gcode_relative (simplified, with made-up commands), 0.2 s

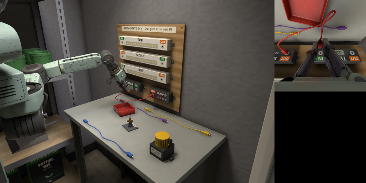R 839 170 925, 50 -5 -86, 9 100 0, 13. Base. Camera 80 -639 1323, 68 64 -35, 68 -73 -2

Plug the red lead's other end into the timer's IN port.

G91 G1 X21.6 Y-0.8 Z-0.5 A0.0 B-0.4 C0.7 S0.1
